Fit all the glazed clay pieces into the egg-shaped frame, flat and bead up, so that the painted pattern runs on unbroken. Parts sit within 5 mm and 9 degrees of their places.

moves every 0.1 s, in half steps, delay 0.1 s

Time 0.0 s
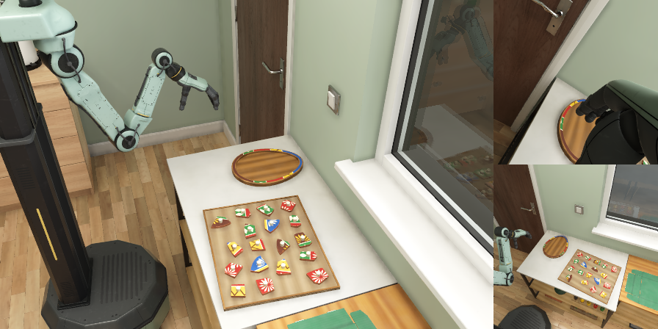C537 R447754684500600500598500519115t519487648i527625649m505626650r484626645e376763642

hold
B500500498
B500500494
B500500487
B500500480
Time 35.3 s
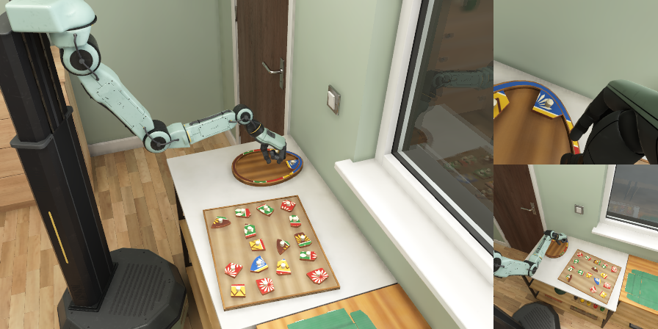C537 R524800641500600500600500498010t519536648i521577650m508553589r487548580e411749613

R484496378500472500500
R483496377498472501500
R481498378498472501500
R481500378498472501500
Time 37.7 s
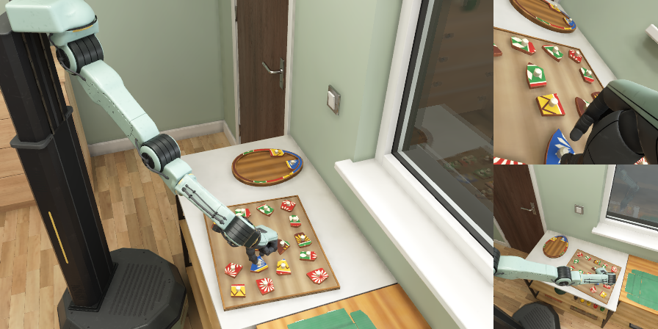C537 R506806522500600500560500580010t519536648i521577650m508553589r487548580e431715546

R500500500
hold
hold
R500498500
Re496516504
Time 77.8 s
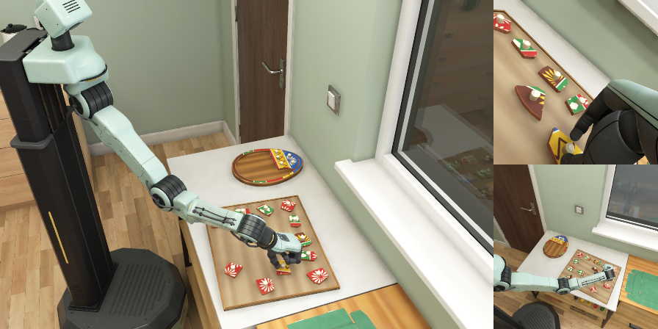C537 R526810518500600500591500541010t519536648i521577650m508552590r487549579e432761552

hold
hold
Ri500498500
Rt500503500i500495500
Rt500504500i500494500
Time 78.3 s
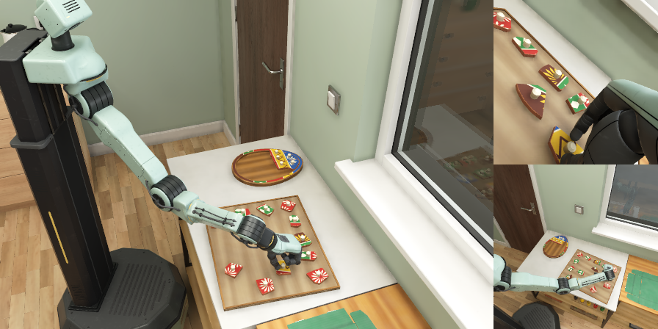C537 R526811518500600500591500541009t519536648i521576650m508552590r487549579e432761552

Ri501494500
Rt500503501i501494500
Rt500499500i500498499
Rt500503499i500495498m500500499
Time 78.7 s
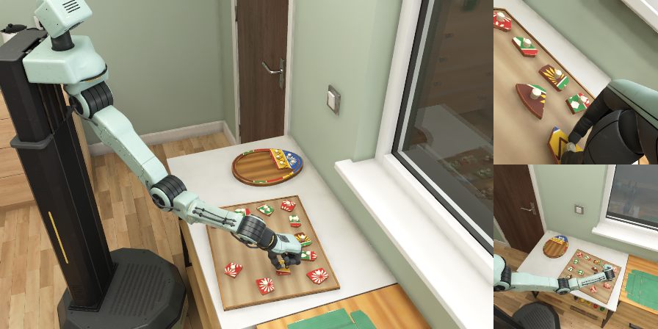C537 R526811518500600500591500541004t519539649i521570651m508552590r487549579e432761552

Rt501508497i501492497m500500496r500500497
Rt501511497i501491497r500500496
R500480500t501510497m500500496
R501458502i502491497m500500496r500500497
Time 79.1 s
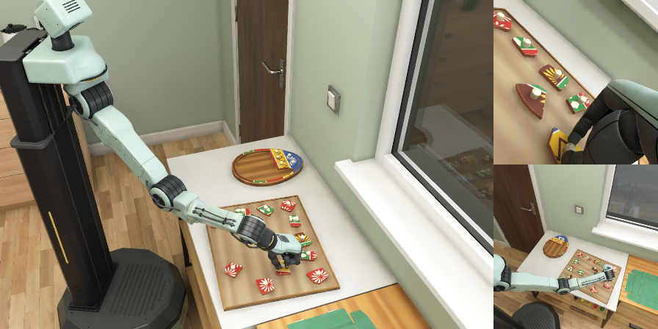C537 R526811518500600500591500541002t520540648i522569650m508552586r487549576e432761552

R501450511500502500500m500500496r500500497
R501458524500506500500m500500496r500500497
R503470546500512500500m500500496r500501497
R506480569501518502500m500500496r500501497
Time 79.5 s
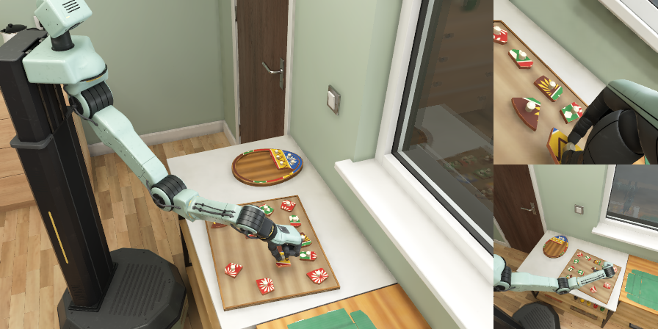C537 R526801522501600500593500538002t520540648i522569650m508553581r487549573e431764556

R507488595501524502500
R509490612500528500500i501491497m500501497r500501497
R509492621500530500500
R509492621500532500500
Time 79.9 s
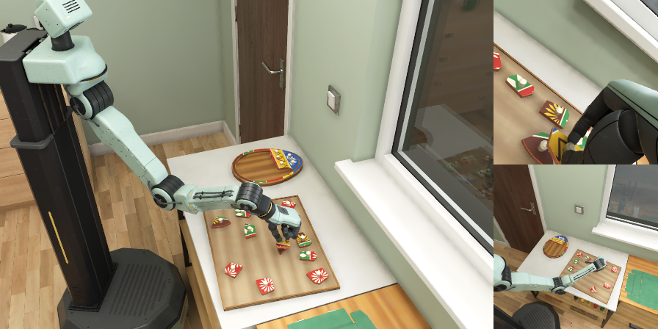C537 R528798544500600500598500519002t520540648i522569650m508553577r487550569e428775571

R509494621500530500500t502509498m500501499r500502499
R509496621501530502500
R508496619501530502500
R510496618500530500500
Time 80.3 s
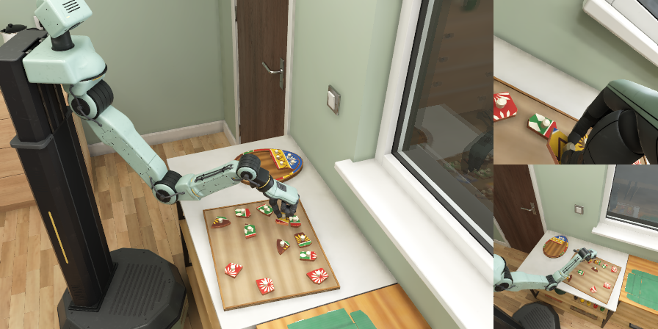C537 R530797570500600500600500495003t520540648i522569650m508554576r487552567e426780587

R509500621500530500500
R510500623500532500500
R509504621500532500500
R508504619501530502500
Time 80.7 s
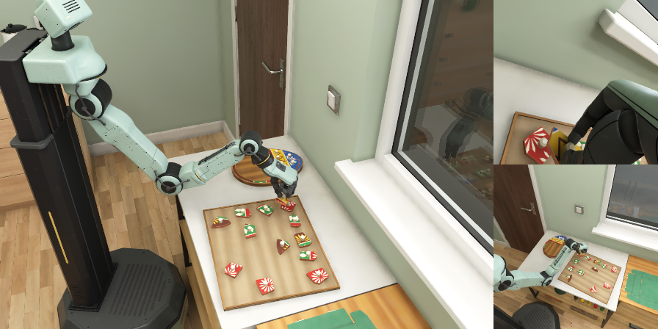C537 R532797597500600500596500472003t520540648i522569650m508554576r487552567e427781603

R509506621501530502500
R511506620500530500500
R509508621500530500500
R508506619500530500500
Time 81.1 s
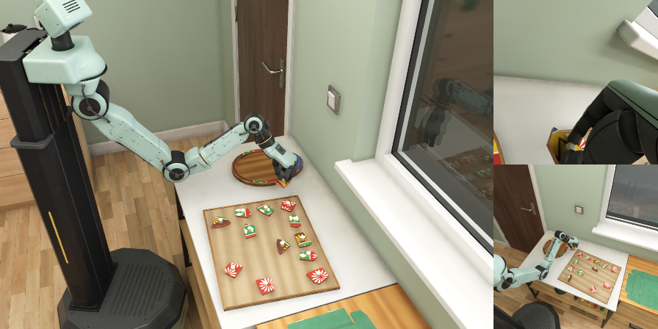C537 R534798623500600500587500450003t520540648i522569650m508554576r487552567e431776618

R508506606500528500500
R506506589502524499500
R506510564502516499500
R505516540500510500500
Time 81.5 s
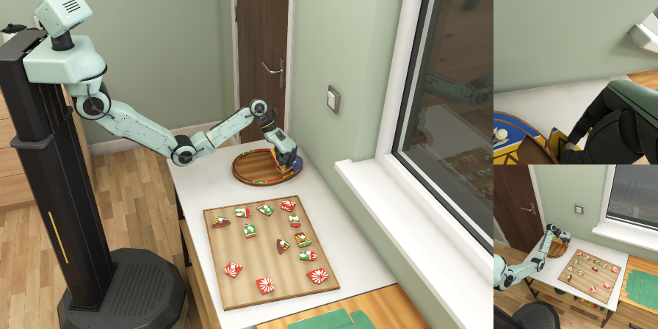C537 R536800645500600500575500434003t520540648i522569650m508554576r487552567e435768630

R501528520
R500538504
R499532498
hold
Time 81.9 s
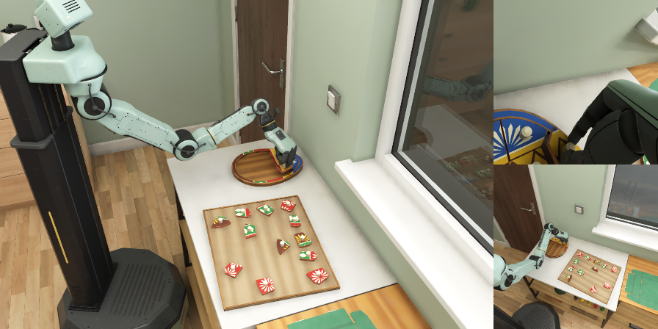C537 R536807649499600499573500432003t520540648i522569650m508554576r487552567e435768631

hold
hold
hold
R499500498502502499500
R499500498502504499500
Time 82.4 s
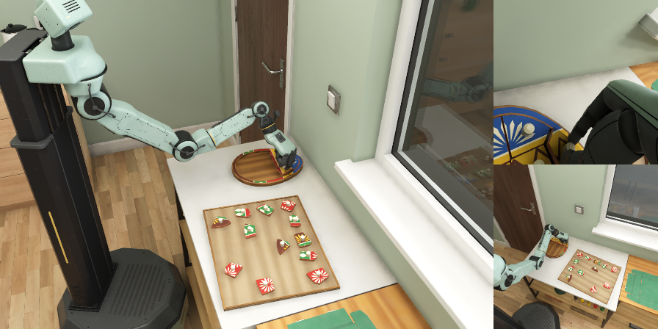C537 R536807649500600500573500432003t520540648i522569650m508554576r487552567e435768631

R499502498500506500500
R500504500
R501508502
R501508502
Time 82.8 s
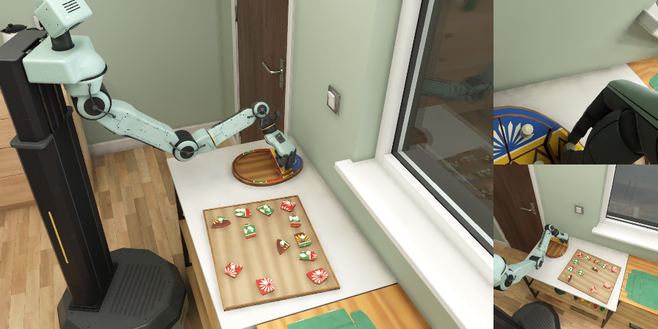C537 R536808649500600500571500429003t520540648i522569650m508554576r487552567e435768632

R503508501
R503506501
R500506500
R500504500
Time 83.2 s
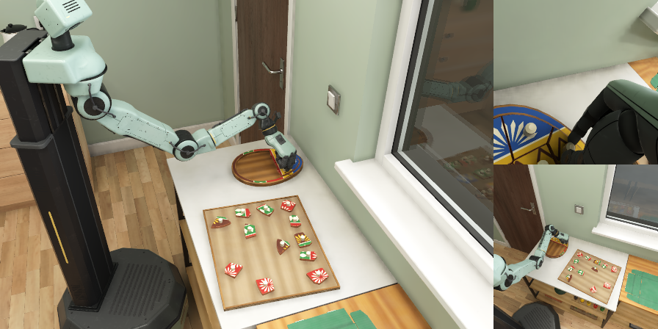C537 R536810649500600500571500429003t520540648i522569650m508554576r487552567e435768632

hold
hold
Ri501493498
Rt501504499i500497499
Rt500499500i500501500
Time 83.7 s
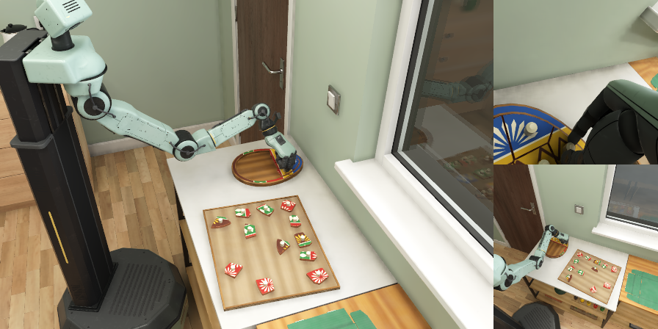C537 R536810649500600500571500429004t520539648i522569650m508554576r487552567e435768632

hold
Rt500499500i500501500
Rt500499500i500501500
Rt500498500i499502500
Rt500496500i499503500
Ri500503500
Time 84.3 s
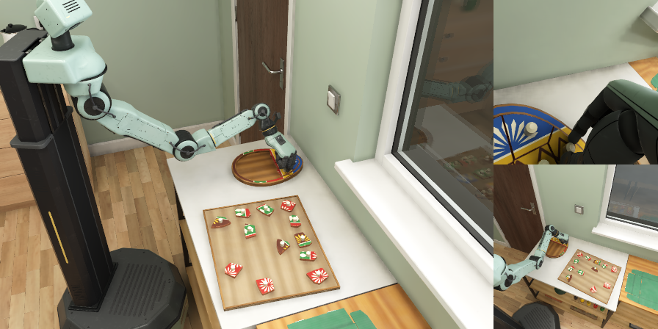C537 R536810649500600500571500429008t520536649i522572650m508554576r487552567e435768632

Rt500499500i500504500m500498504r500498505
Rt500501500m500499504r500496508
R500486500i499502500m500500507r500497508
R500468500i499501500m500500504r500499506
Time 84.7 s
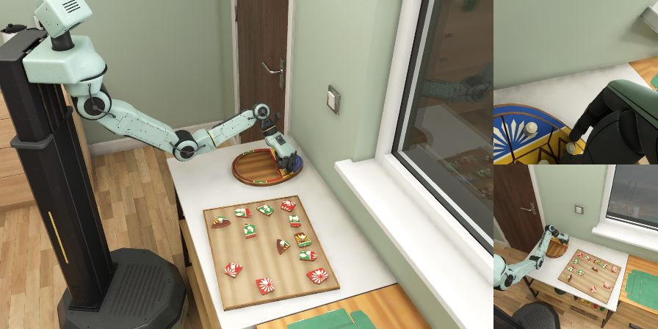C537 R536810649500600500571500429011t520535649i521576650m508553579r487549574e435768632

R502464490m500497506r500500504
R502470477m500498505r500500503
R506478454500498500500m500500506
R509484433
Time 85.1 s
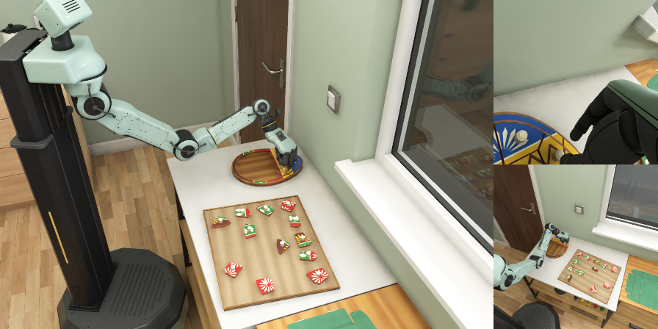C537 R537803646500600500571500430010t520535649i521577650m508551587r487548579e436768629

R511488410500496500500m500501502
R512488391500494500500
R515492383500494500500
R517492382
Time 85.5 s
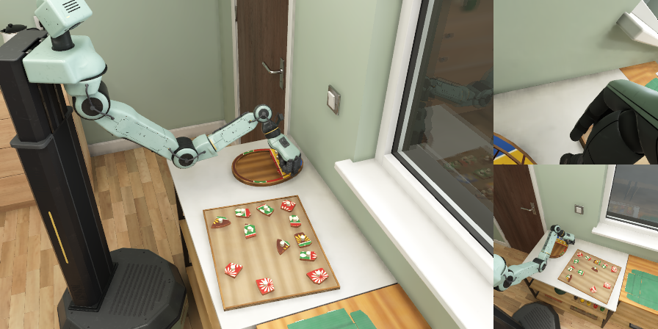C537 R539800625500600500573500432010t520535649i521577650m508552589r487549579e436771618

R515494383498496501500
R513496384498494501500
R515496383499496498500
R515496383499496498500
